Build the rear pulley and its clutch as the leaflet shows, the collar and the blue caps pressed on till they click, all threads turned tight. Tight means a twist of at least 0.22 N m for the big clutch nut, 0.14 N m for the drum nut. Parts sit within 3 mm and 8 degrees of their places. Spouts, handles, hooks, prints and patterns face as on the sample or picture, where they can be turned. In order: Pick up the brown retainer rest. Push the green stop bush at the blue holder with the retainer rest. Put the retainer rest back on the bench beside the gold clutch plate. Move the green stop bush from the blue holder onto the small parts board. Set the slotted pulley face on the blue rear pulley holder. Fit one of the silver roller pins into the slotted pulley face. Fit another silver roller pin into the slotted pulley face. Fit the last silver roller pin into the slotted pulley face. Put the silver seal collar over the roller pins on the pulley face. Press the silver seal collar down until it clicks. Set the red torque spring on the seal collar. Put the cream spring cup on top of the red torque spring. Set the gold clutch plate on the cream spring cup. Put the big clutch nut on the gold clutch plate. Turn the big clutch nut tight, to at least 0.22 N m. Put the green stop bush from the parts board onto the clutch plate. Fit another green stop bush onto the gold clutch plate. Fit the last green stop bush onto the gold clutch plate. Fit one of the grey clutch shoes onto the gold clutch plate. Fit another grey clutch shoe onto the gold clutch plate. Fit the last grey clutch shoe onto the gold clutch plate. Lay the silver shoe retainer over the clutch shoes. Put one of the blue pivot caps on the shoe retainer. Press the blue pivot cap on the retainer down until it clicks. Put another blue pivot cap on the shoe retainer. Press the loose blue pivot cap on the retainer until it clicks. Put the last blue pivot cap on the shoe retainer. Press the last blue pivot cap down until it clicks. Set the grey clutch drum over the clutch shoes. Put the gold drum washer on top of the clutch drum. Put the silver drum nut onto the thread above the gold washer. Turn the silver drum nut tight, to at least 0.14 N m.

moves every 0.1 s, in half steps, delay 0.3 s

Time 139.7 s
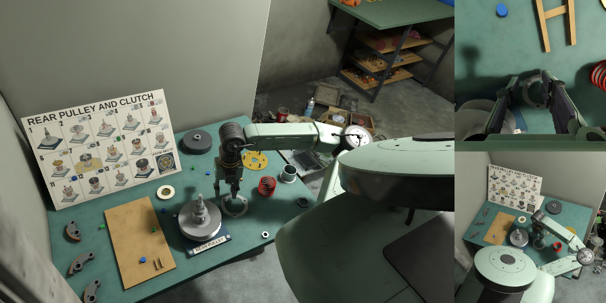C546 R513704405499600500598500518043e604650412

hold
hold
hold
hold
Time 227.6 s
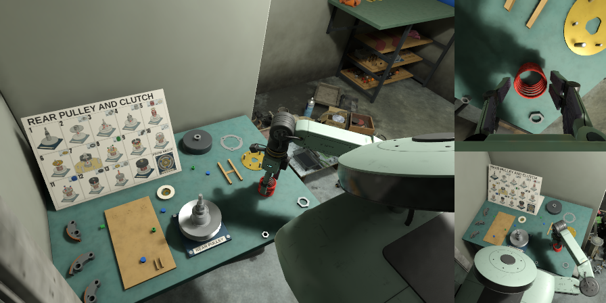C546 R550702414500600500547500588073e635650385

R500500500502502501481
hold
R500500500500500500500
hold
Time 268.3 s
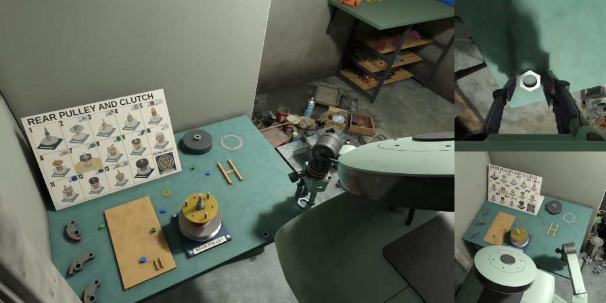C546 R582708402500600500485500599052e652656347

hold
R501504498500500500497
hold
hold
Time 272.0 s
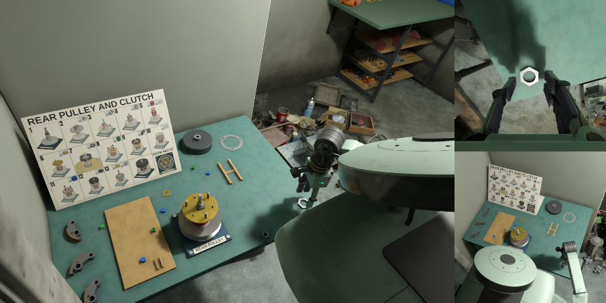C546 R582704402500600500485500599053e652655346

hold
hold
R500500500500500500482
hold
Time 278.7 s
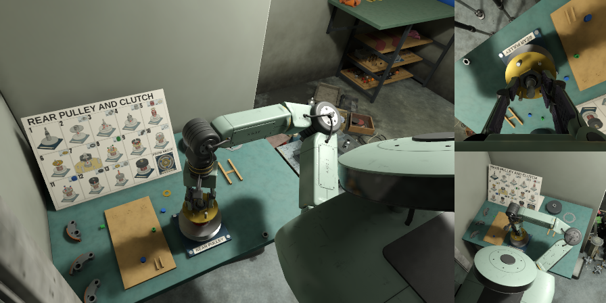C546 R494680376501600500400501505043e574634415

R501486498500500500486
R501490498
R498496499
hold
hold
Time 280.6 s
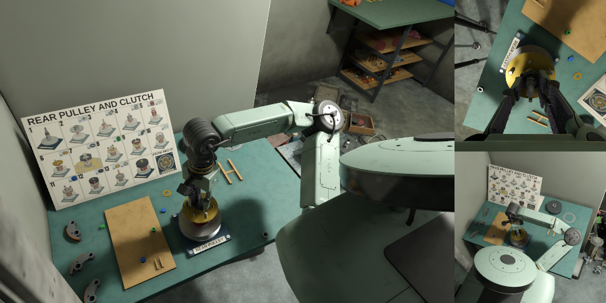C546 R494679376500600500426500568029e575632414

R499508502501536498500e499502502
R499508502501534498500e493514508
R502510501500538500500e501506502
R502508501500564500500e505496497
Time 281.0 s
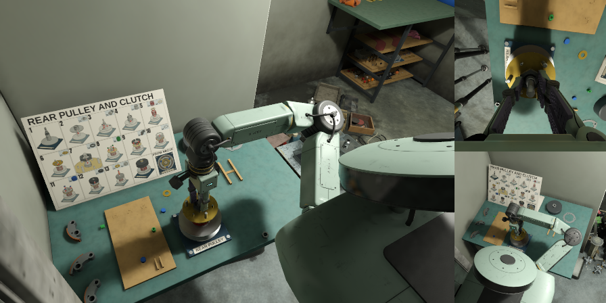C546 R494679376500600501452499588029e575632414

R501508502500590500500e503496497
R501508502500602500500e502502501
R501508502501602498500e500500500
R501508502501606498500e501496498
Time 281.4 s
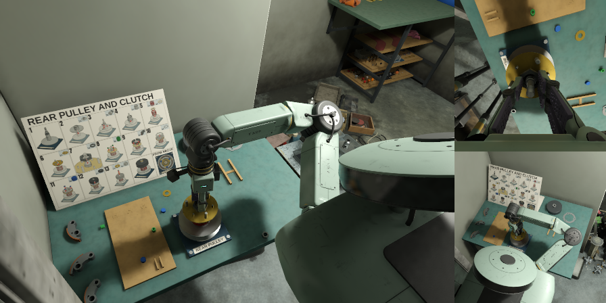C546 R494679376500600500497500600029e575632414

R502508501500604500500e500502500
R501508502500606500500e498512506
R501508502501604498500e500500500
R501508502501604498500e501496498
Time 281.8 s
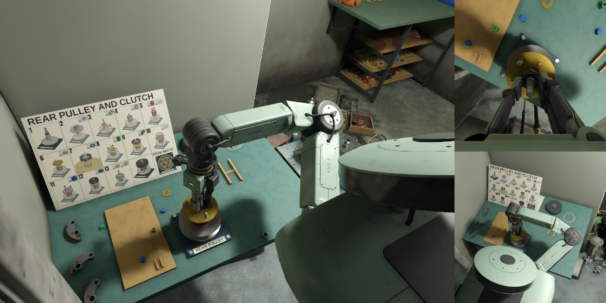C546 R494679376500600500574500567029e575632414

R502508501500602500500e499506502
R502508501500604500500e502498499
R502508501501604498500e501494496
R502508501501604498500e508478488
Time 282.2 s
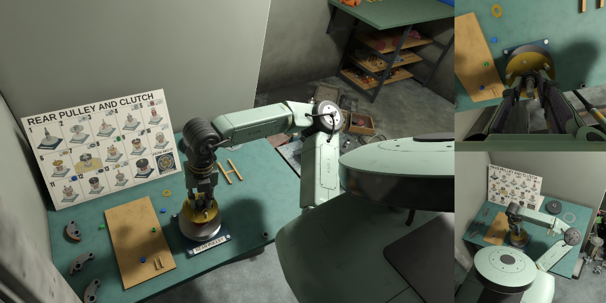C546 R494679376500600500600500505029e575632414

R501506502501596498500e515460477
R502500501501560498500
R502492501500518500500
R500492500500488500500
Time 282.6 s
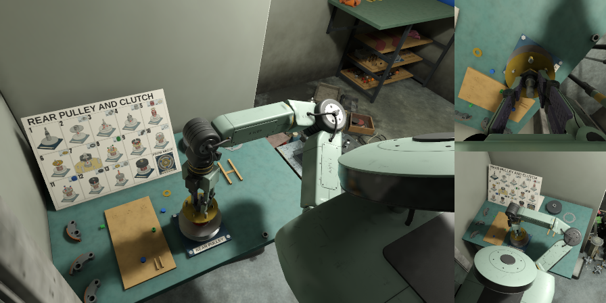C546 R494680376500600500575500434029e577627411

R500496500500472500500
R500500500500464500500
R500500500500464500500
R500500500500464500500
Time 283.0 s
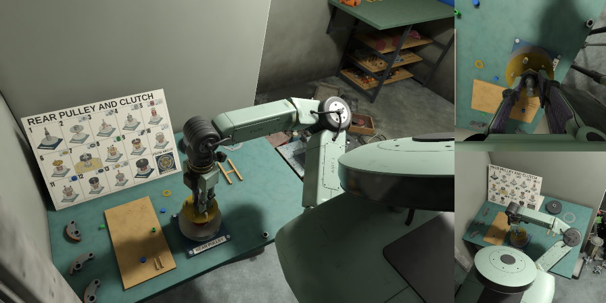C546 R494678376500600500577500436029e577627411

R500500500500460500500
R500500500500432500500e481542521
R500500500500406500500e478546523
R500502500500396500500
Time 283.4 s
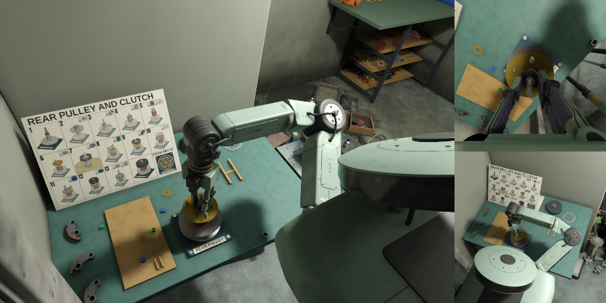C546 R494678376500600500592500461029e575631414

R500500500500390500500e487522509
R500502500500392500500e498500499
R500500500500392500500e495506503
R500500500500392500500e496504501
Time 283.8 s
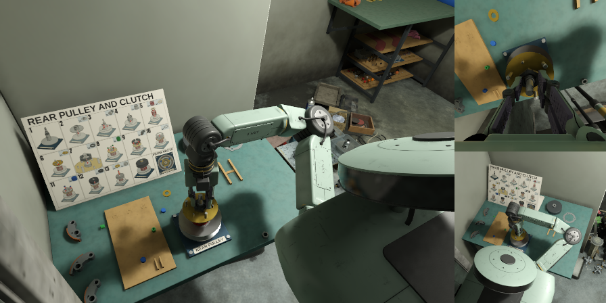C546 R494678376500600500589500546029e571640418

R500500500500390500500e501496498
R500500500500392500500e500500500
R500500500500392500500e500500500
R500502500500392500500e503494497
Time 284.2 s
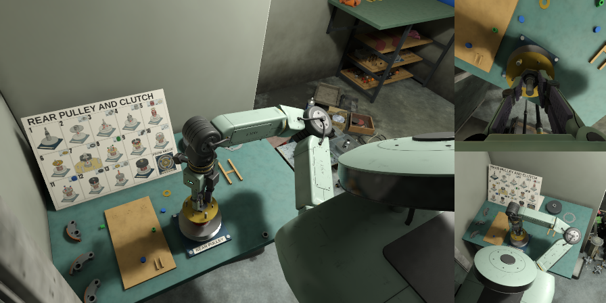C546 R494678376500600500536500593029e571640418

R500500500500390500500e505492497
R500500500500392500500e497506503
R500500500500392500500e497508503
R500500500500390500500e501498498
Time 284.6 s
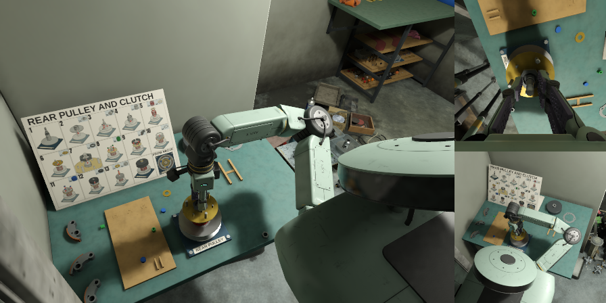C546 R494678376500600500455500589029e571639417

R502500501500390500500e501498498
R500500500500392500500e500500500
R500500500500392500500e501496498
R500500500500390500500e496504501
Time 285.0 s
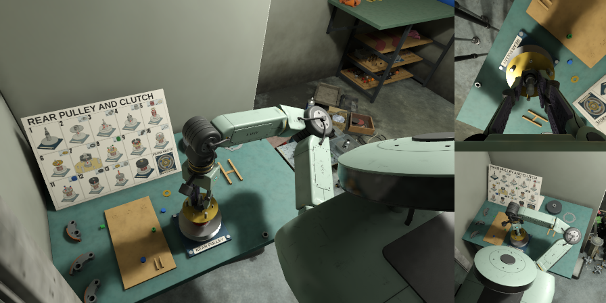C546 R494678376500600500404500527029e571640418

R500500500500390500500e498504501
R500500500500392500500e498500499
R500500500501392498500e500498500
R500500500501390498500e501494498
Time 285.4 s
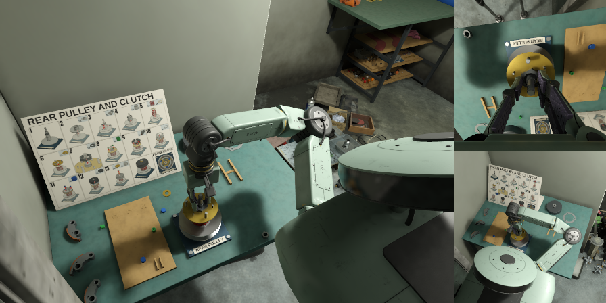C546 R494678376500600500415500447029e571641418

R500500500500400500500e497508503
R500500500500438500500
R500502500500478500500
hold
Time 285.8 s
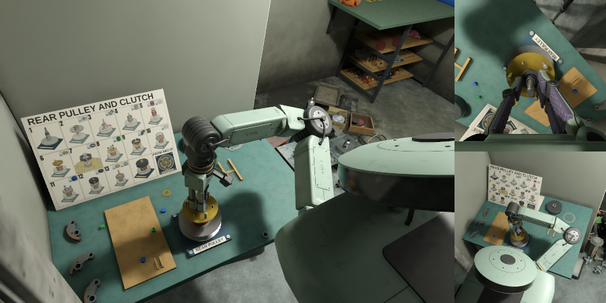C546 R494678376500600501479501402029e570641418

hold
R500506500
R500510500
R500510500
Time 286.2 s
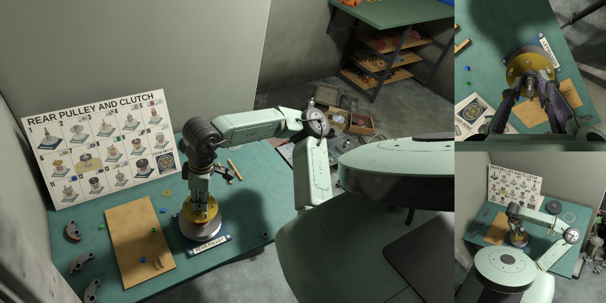C546 R494678376500600501489501401029e570642418

R500510500500508500500
R500510500500546500500
R499510502500586500500e525452480
R499510502501604498500e529440475
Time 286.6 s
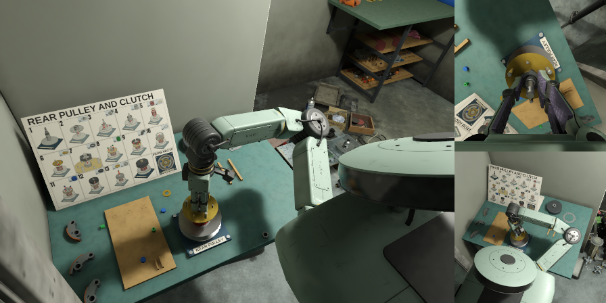C546 R494680376500600500487500401029e570643419

R499510502501610498500e519458481
R499510502500608500500e509486492
R499510502502610501500e502498499
R499510502502608499500e497506503
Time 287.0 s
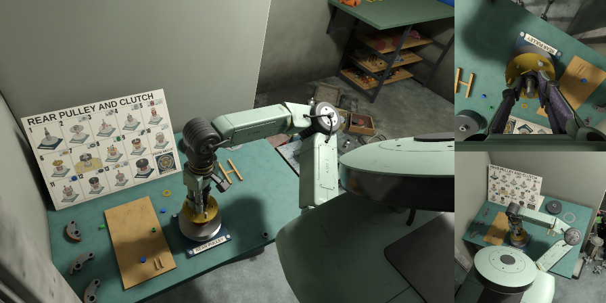C546 R494680376500600500425500434029e575633414

R499510502501612498500e496510505
R501510502500610500500e503496497
R501508502500612500500e503496497
R501508502501612498500e499502502
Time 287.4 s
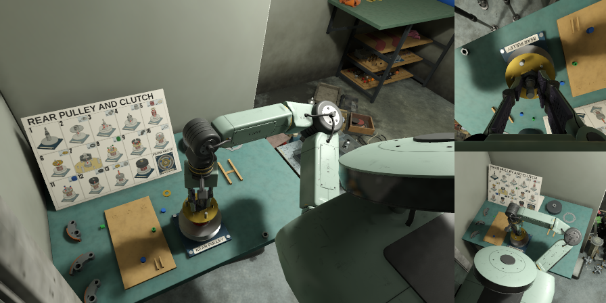C546 R494680376500600500400500509029e575633414

R501508502501610498500e498502501
R501508502501610498500e500500500
R503508503501604498500e499508504
R503508503501580498500e499506504
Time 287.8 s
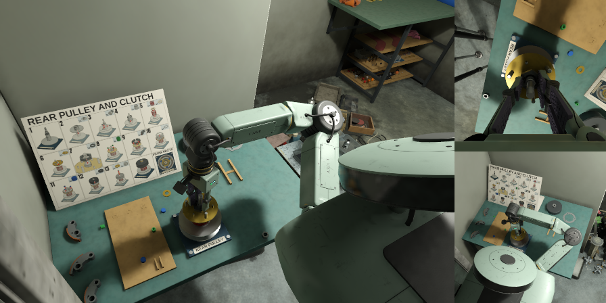C546 R494680376500600500440500580029e575632414

R502508501501550498500
R502508501500540500500
R502508501500538500500e502502499
R502508501501536498500e493516508
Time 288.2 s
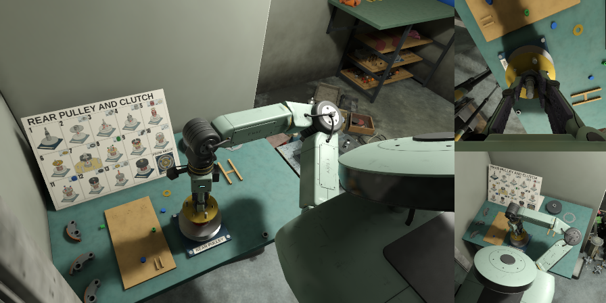C546 R494680376500600500495500600029e575632414

R502508501501540498500e497504503
R502508501500566500500e502502501
R502508501500594500500e501506502
R502508501501608498500e499502502
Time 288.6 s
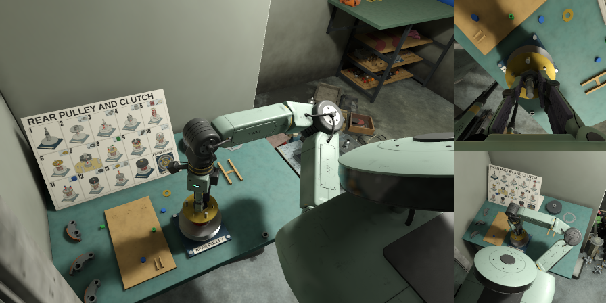C546 R494680376500600501524499597029e575632414

R502508501501610498500e500500500
R502508501500608500500e499508504
R502508501500610500500e502498499
R502508501500610500500e504492495
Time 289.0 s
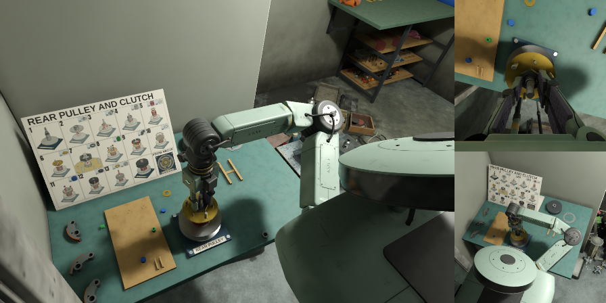C546 R494680376500600501584500554029e575632414

R502508501501610498500e500502500
R502508501501610498500e504488493
R502506501500602500500e515464479
R502498501500562500500
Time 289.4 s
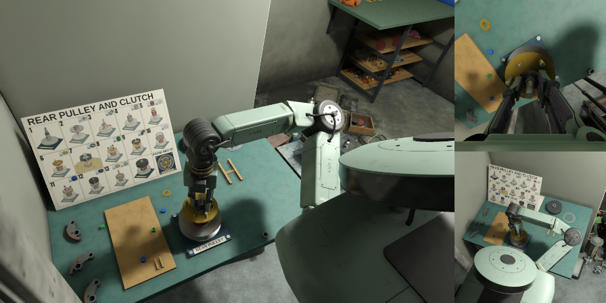C546 R494680376500600501597500475029e575632414

R500492500500516500500
R498492501500458500500
R500496500501414498500
R500500500501394498500
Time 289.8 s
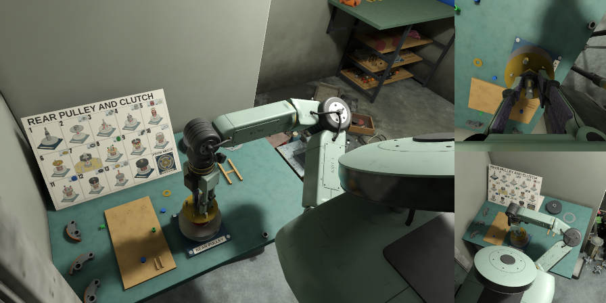C546 R494679376500600500575500434029e577626411

R500500500500390500500
R500500500498392499500
R500502500500390500500e488526511
R500502500500392500500e501496498
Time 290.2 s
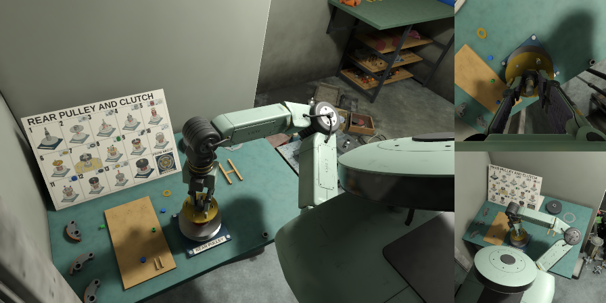C546 R494678376500600500600500502029e572637416

R502500501500392500500e503494497
R500500500500392500500e500500500
R500500500500390500500e501494498
R500500500500388500500e498504501
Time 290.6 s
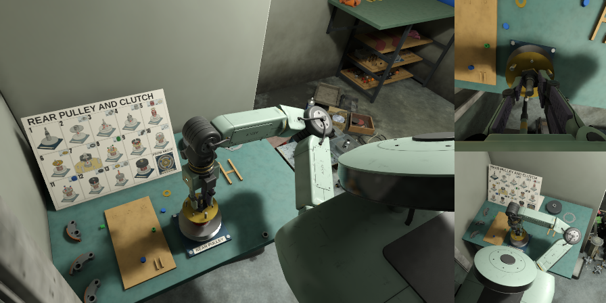C546 R494679376500600500566500575029e571640418

R500500500500390500500e497508503
R500500500500392500500e500500500
R500500500500390500500e503492497
R500500500500388500500e502496499
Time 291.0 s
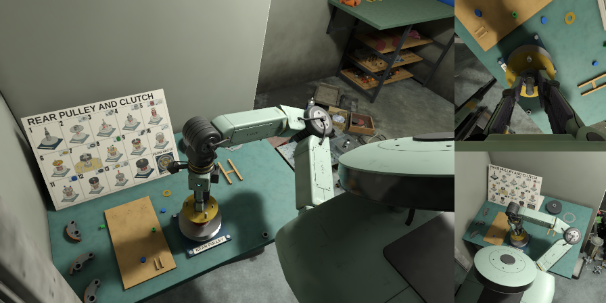C546 R494679376500600500490500599029e571641418

R500500500500392500500e500500500
R500502500500392500500e498502499
R500502500500392500500e498506501
R500500500498390499500e498504501
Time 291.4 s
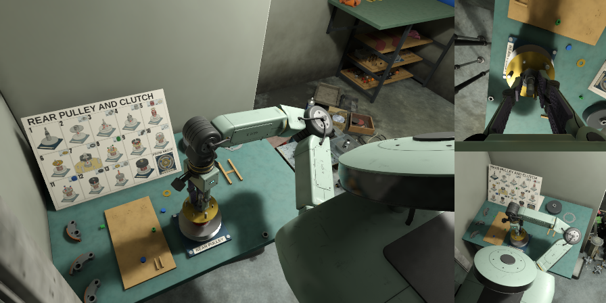C546 R494678376500600501419500558029e571640418

R500500500501392498500e501494498
R500500500500392500500e503492497
R500500500500392500500e498504501
R500500500500390500500e498504501
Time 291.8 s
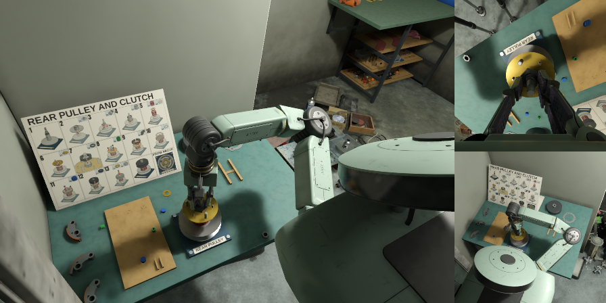C546 R494679376500600500402500480029e571640418

R500500500500390500500e500500500
R500500500500390500500e500500500
R500500500500400500500e494512505
R500500500500436500500
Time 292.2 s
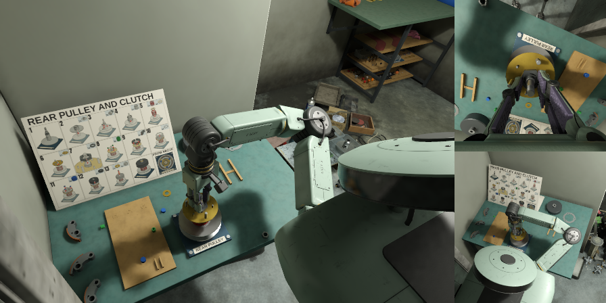C546 R494679376500600500449500414029e571641418

R500500500500476500500
R500500500
hold
hold
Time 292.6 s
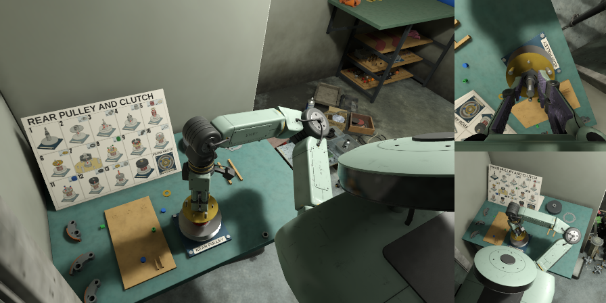C546 R494679376500600500496500400029e570643419

R500506500
R500512500
R500512500
R500510500500508500500
R500510500500546500500
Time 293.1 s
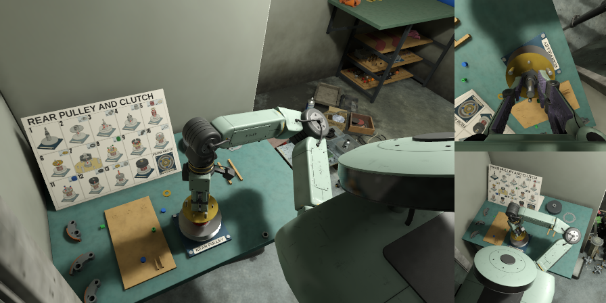C546 R494680376500600500496500400029e570644419

R500510500501588498500e525448480
R500510500501606498500e529436473
R500510500500606500500e521458479
R499510502500580500500e506492495
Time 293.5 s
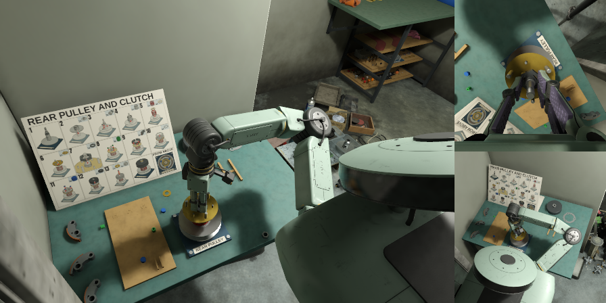C546 R494680376500600500463500407029e572638417

R499510502500554500500e502498499
R499510502500540500500e503494497
R499510502501538498500e499502502
R499510502501536498500e494512506
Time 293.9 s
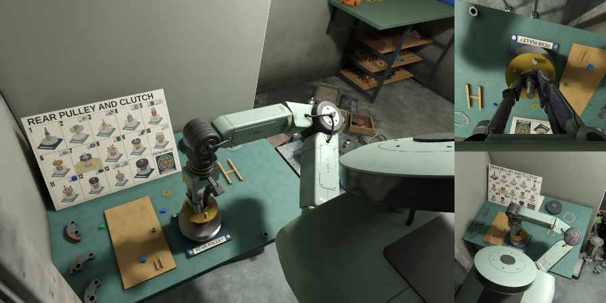C546 R494680376500600500417500445029e575633414

R499510502500542500500e499504502
R499510502502568501500e502502501
R499510502502590499500e504490495
R501510502501576498500e503494497
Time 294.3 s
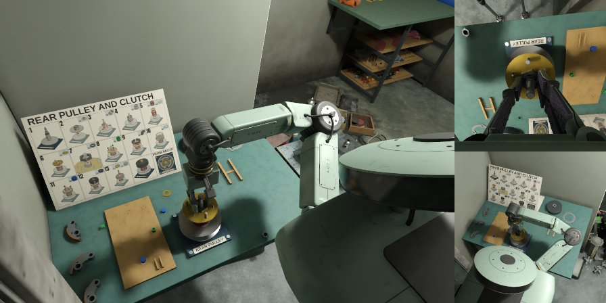C546 R494680376500600500404500471029e575633414

R501510502500554500500e499508504
R501510502501540498500e499504502
R501510502501538498500e503492497
R501510502501538498500e502500501
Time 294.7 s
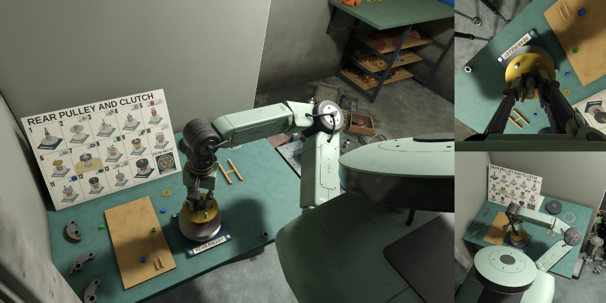C546 R494680376500600500404500528029e575632414

R501510502501542498500e496510505
R501508502501568498500e499508504
R501508502501590498500e502496499
R501508502501578498500e502500501
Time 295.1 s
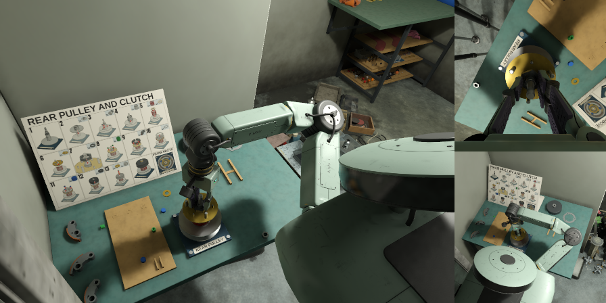C546 R494680376500600500414500552029e575632414

R501508502501552498500e498512508
R501508502501540498500e499504502
R503508503501538498500e505494497
R503508503501538498500e502502501
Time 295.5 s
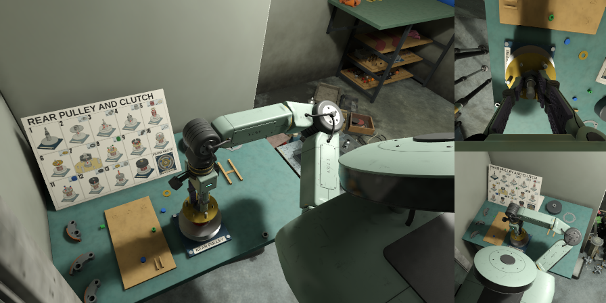C546 R494680376500600500453500588029e575633414

R503508503501542498500e499508504
R502508501500568500500e499508504
R502508501500596500500e505494497
R501508502501606498500e503492497
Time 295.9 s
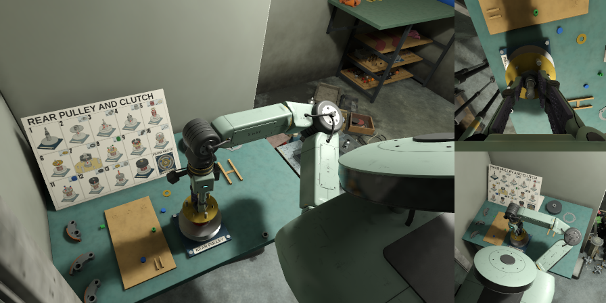C546 R494680376500600500481500598029e575633414

R501508502501604498500e500500500
R504508501501582498500e498510506
R502508501500554500500e502502501
R502508501500540500500e506492495
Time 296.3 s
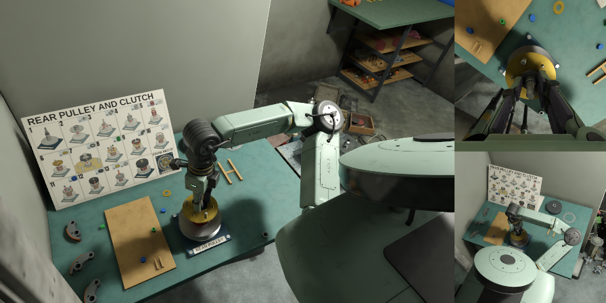C546 R494680376500600501552500585029e575632414

R501508502501538498500e500500500
R501508502501536498500e496512507
R501508502500542500500e499504502
R501508502500568500500e500502500
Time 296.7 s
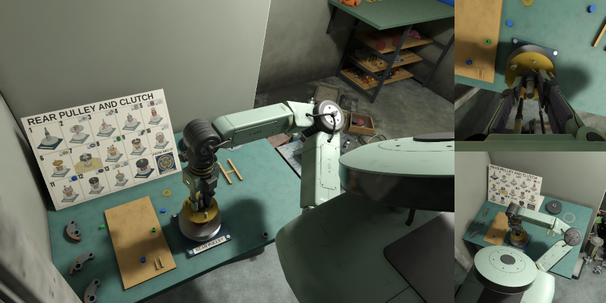C546 R494680376500600500578500562029e575632414

R502508501501594498500e499504502
R500508500501608498500e499502502
R502508501500606500500e500502500
R502508501500582500500e503496497
